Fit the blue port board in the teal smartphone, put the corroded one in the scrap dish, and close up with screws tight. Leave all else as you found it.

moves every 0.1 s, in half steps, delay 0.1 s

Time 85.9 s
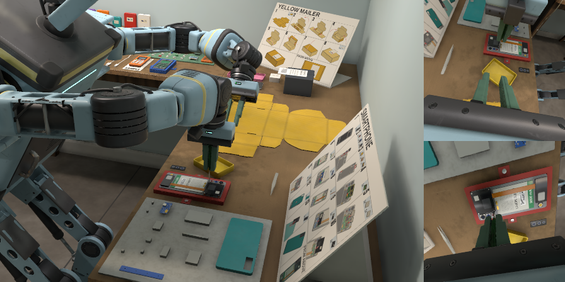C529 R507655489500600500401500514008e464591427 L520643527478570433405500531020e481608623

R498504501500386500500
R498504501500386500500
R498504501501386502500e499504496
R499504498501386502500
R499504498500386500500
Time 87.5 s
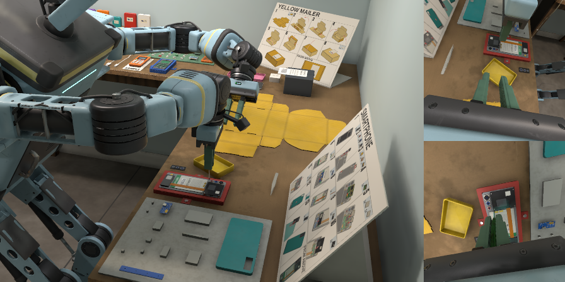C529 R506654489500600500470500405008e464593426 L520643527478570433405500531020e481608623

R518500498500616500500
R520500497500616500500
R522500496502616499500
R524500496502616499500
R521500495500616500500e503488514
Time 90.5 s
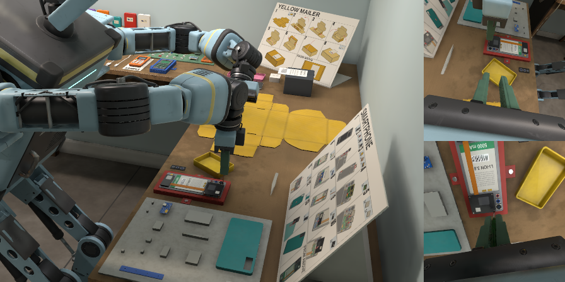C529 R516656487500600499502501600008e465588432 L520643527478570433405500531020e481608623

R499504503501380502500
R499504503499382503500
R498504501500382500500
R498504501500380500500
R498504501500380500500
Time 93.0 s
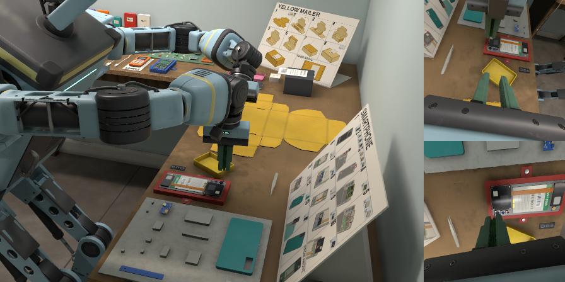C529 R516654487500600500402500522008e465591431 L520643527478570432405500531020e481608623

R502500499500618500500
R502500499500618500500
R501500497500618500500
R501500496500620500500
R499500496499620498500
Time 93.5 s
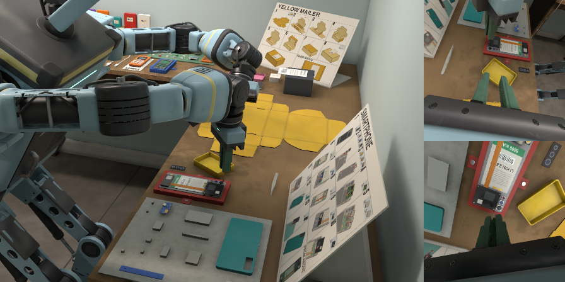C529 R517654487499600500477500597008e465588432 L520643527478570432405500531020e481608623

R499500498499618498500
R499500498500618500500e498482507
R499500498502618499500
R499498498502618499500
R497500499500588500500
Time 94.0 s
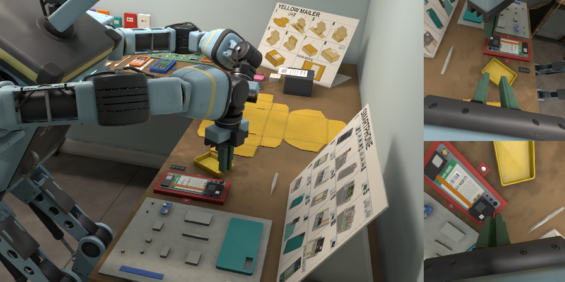C529 R516654486500600500578500563008e464583433 L520643527478570432405500531020e481608623

R499500498500540500500
hold
R500500500
hold
hold
R498508501
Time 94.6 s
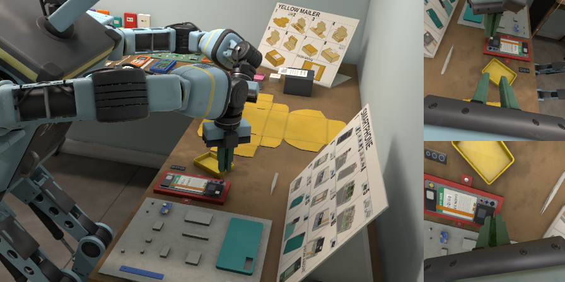C529 R516654486500600500596500528008e464582433 L520643527478570432405500531020e481608623

R498516501500492500500
R501512502500452500500
R503504501500406500500
R501504502498384501500
R501504502498382501500e503510501
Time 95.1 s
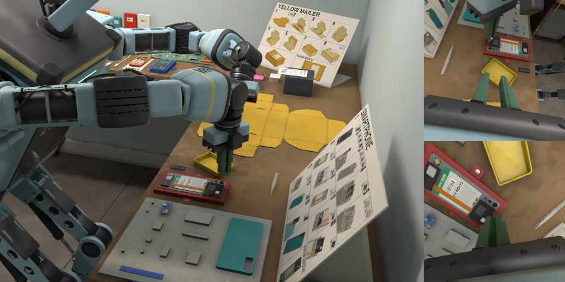C529 R516656487500600500573500569008e464585432 L520643527478570432405500531020e481608623

R501504502500382500500
R501504502501380502500
R499504503501380502500
R499504503500380500500
R499504503500380500500
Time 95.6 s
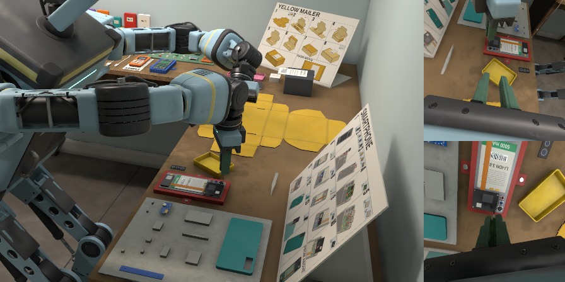C529 R516656487500600500470500596008e465588432 L520643527478570433405500531020e481608623

R499504503500380500500
R499504503501380502500e502510499
R498504501501380502500
R498504501500380500500
R500504500500380500500
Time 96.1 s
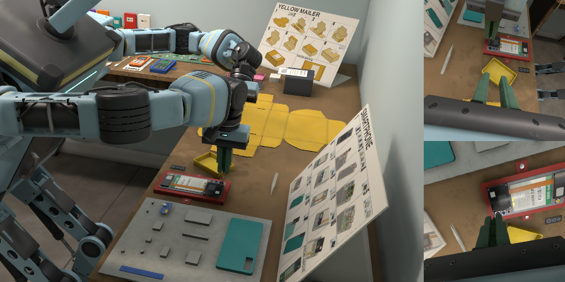C529 R516656487500600500401500514008e465591431 L520643527478570433405500531020e482609623

R500504500500382500500
R500504500500382500500e499502498
R500504500500382500500
R500504500498384501500
R499504498498386501500
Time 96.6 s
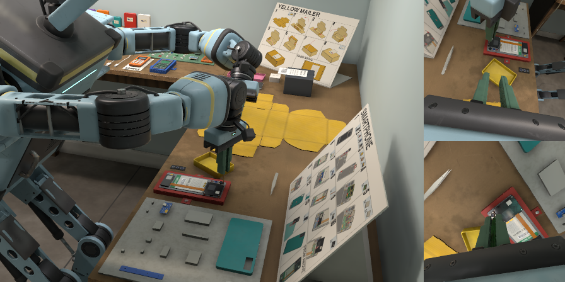C529 R516656487500600500443500418008e465593430 L520642527478570432405500531020e481608623

R499502498500390500500
R499496498500426500500
R498488501500474500500
R498488501500532500500
R500494500500584500500
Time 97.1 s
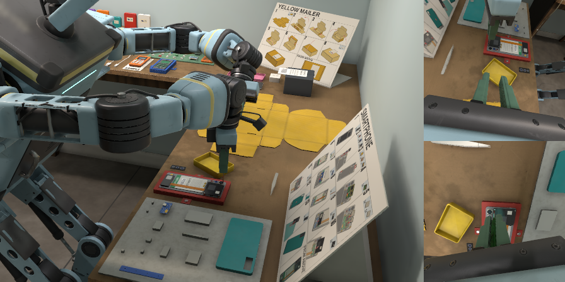C529 R515654487500600500501500400008e465594430 L520643527478570432405500531020e481608623

R501498502500608500500
R501500504500612500500e500490506
R503500501502614499500
R503500501502616499500
R502500499502618499500e502488506
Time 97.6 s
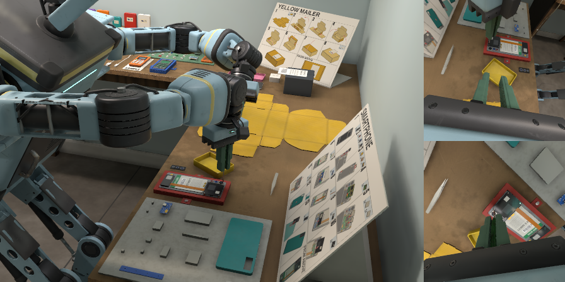C529 R516654487500600500415500447008e465592431 L520643527478570432405500531020e481608623

R503500501500618500500
R503498501500618500500
R502500499500620500500
R501500497502620499500
R501500497502618499500
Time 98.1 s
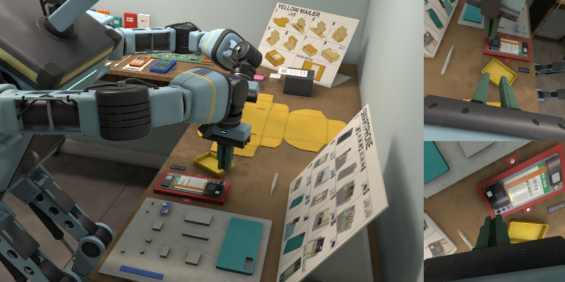C529 R516654487500600500416500554008e465590432 L520643527478570432405500531020e481608623

R501500497500618500500e498484505 Le500498500
R501500497500618500500
R500500500500618500500
R499500498500620500500
R499500496500620500500
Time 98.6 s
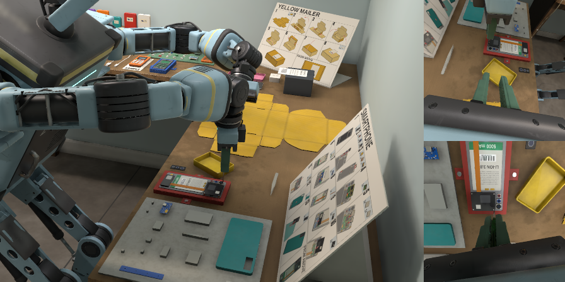C529 R516654487500600500512500599008e465586432 L520643527478570432405500531020e481608623

R499500496500618500500e498480507
R499500498500618500500
R500500500500618500500
R498500501500588500500
R499498498500540500500
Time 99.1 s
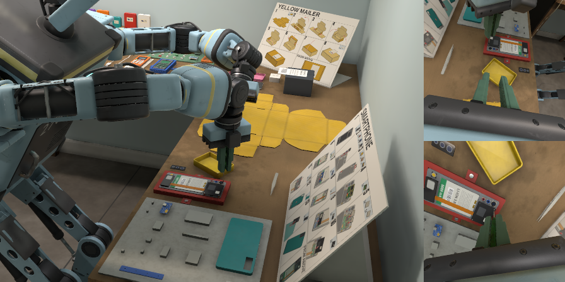C529 R516654487500600500594500535008e464582433 L520643527478570432405500531020e481608623

hold
R500500500
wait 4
R499502503
hold
R500500500
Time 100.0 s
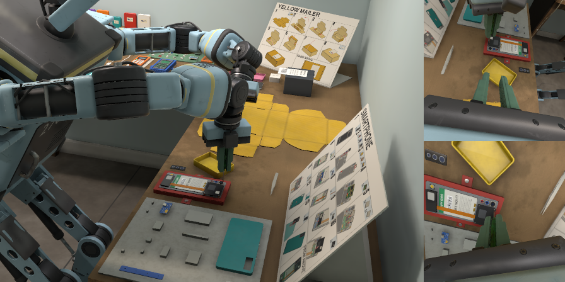C529 R516654487500600500596501527008e464581434 L520643527478570432405500531020e481608623

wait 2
R501502497
R501506497
R500510500
R500512500500488500500
R501508502500446500500
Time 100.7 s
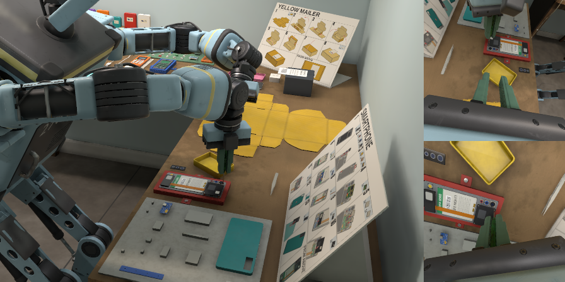C529 R516656486499600500596501528008e464582434 L520643527478570433405500531020e481608623

R503504501500404500500
R501504502500384500500
R501504502500380500500
R501504502500380500500e501510497
R499504503500380500500
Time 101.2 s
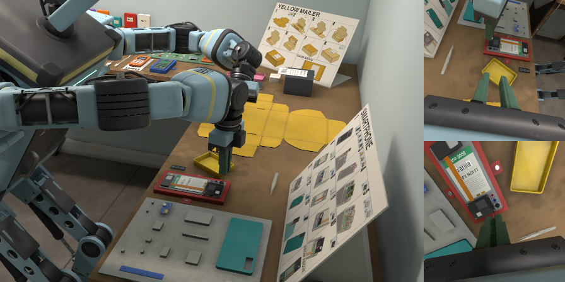C529 R516656487500600500535500594008e465586432 L520643527478570433405500531020e481608623

R499504503500380500500
R498504501501380502500
R500504500501380502500
R498504501500380500500
R498504501500380500500
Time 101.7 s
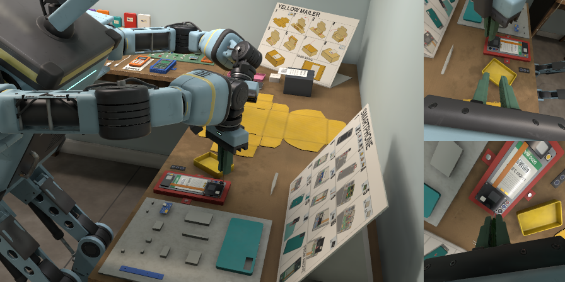C529 R516656487500600500431500572008e465589432 L520643527478570432405500531020e481608623

R498504501498380501500
R498504501498382501500e499506498
R498504501500382500500
R500504500501380502500
R500504500501380502500
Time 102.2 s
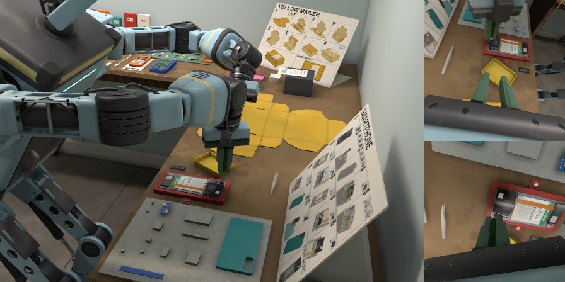C529 R516656487500600500405500469008e465592431 L520642527478570432405500531020e481608623

R500504500500380500500
R499504498500380500500
R499504498500382500500e499500496
R500502500500392500500
R500496500500434500500
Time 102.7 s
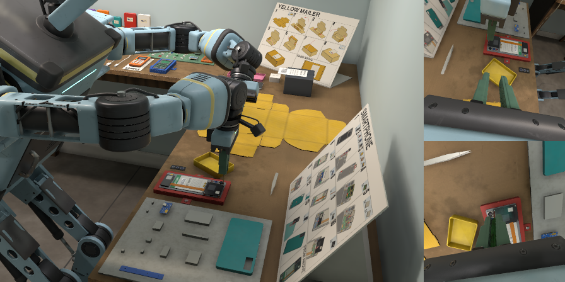C529 R516656487500600500485500401008e465594430 L520643527478570433405500531020e481608623

R498488501500484500500
R498488501500544500500
R500494500500590500500
R500500500500608500500
R503500501500612500500
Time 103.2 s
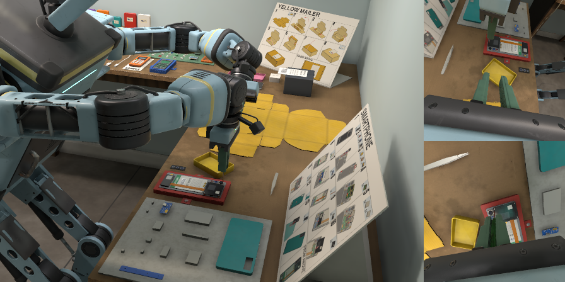C529 R515654487500600500460500408008e465593430 L520643527478570432405500531020e481608623

R503500501500616500500
R503500501500618500500
R501500502500618500500e500486506
R503500501502618499500
R502500499501618497500
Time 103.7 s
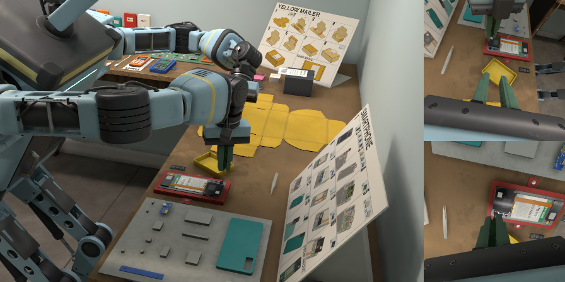C529 R516654487500600500400500494008e465591431 L520643527478570433405500531020e481608623

R501500497500618500500
R502500499500618500500
R502500499500620500500e498484505 Le500502500
R501500497500620500500
R501498497500618500500
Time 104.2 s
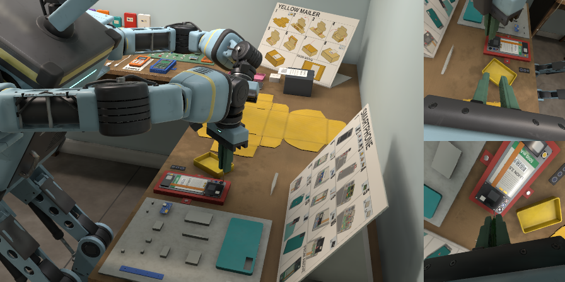C529 R517654487500600500452500588008e465588432 L520643527478570433405500531020e481608623

R499500498500618500500
R499500498500618500500
R499500498500618500500e497484503
R499500498499620498500
R499500498499620498500
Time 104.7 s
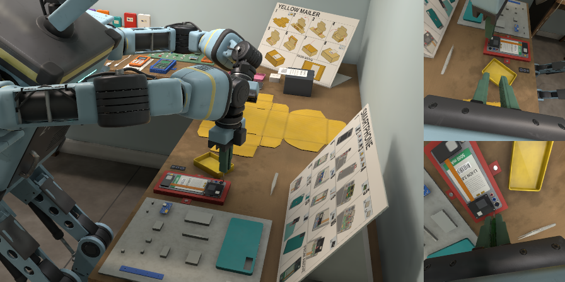C529 R517654486500600500558500582008e464584433 L520642527478570432405500531020e481608623

R497500499502616499500
R497500499502578499500e497484503
R499500498500530500500
hold
hold
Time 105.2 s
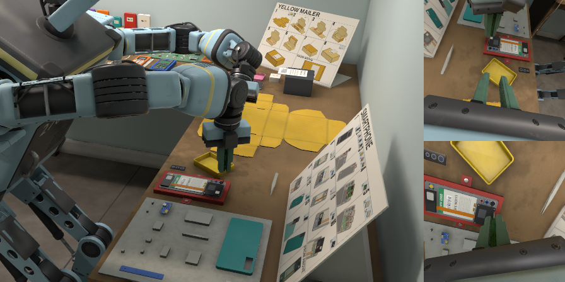C529 R516654486500600500597500526008e464581434 L520643527478570433405500531020e481608623

R501502502500500500500
R501506502
R500510500
R500512500500492500500
R500508500500450500500
R501504502500406500500
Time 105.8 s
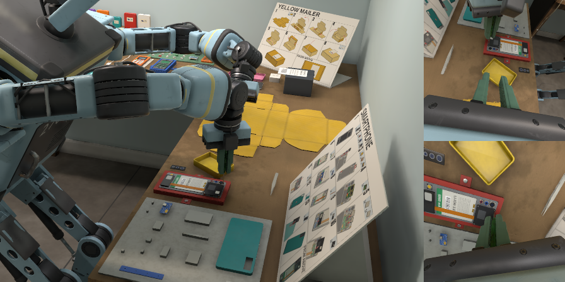C529 R516656486500600500596500528008e464581434 L520643527478570432405500531020e481608623

R501504502501386502500
R501504502499380503500
R499504503500380500500
R499504503500380500500e501510496
R499504503500380500500
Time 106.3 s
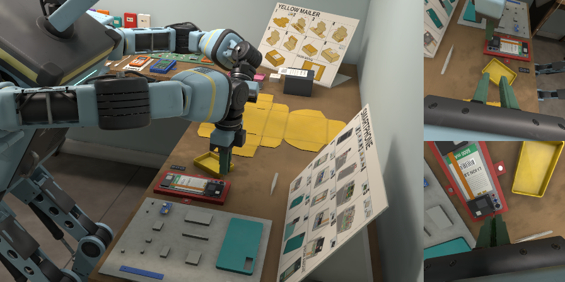C529 R516656487500600500527500596008e465586433 L520643527478570432405500531020e481608623

R499504503500380500500
R498504501501380502500
R498504501501380502500
R500504500500380500500
R500504500500380500500
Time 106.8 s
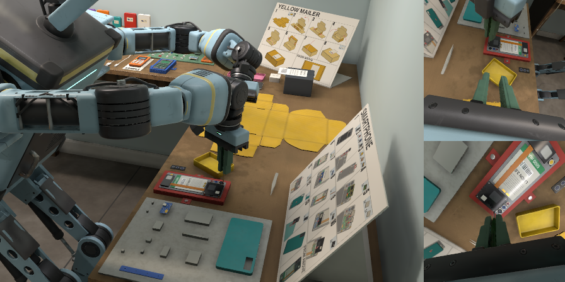C529 R516656487500600500425500566008e465589431 L520643527478570432405500531020e481608623

R498504501498380501500e499504498
R498504501498380501500
R500504500500380500500
R500504500501382502500
R500504500500380500500
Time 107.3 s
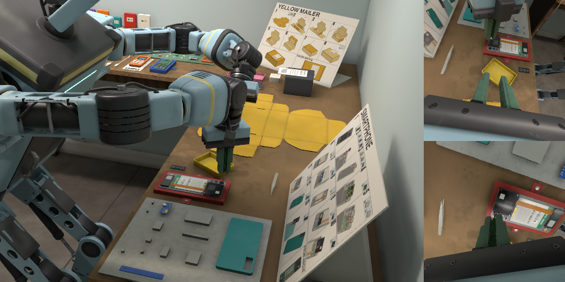C529 R516656487500600500408500461008e465592431 L520643527478570432405500531020e481608623

R500504500500380500500
R500504500500382500500
R500502500500390500500e499502498
R500496500500428500500
R500488500500478500500
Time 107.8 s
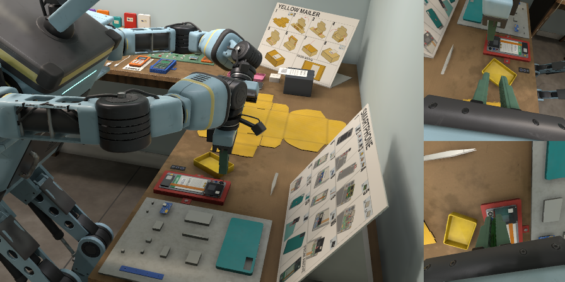C529 R516656487500600500492500400008e465594430 L520642527478570433405500531020e481608623

R500488500500538500500
R500494500500588500500
R500500500500608500500
R501500502500612500500
R501500502500614500500e500486506
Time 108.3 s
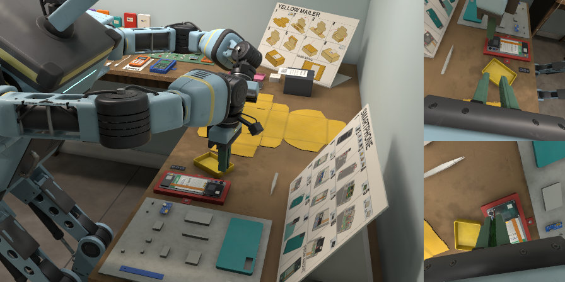C529 R516654487500600500452500413008e465592430 L520643527478570432405500531020e481608623

R501500502502618499500
R503500501502618499500
R502500499500618500500
R502500499500620500500
R502500499500620500500
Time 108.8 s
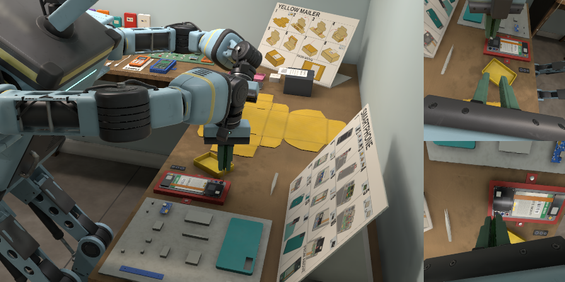C529 R516654487500600500400500504008e465590431 L520643527478570433405500531020e481608623

R502500499500618500500e499486503
R502500499500618500500
R501500497499618498500
R499502498500618500500
R499498498502618499500e496480501
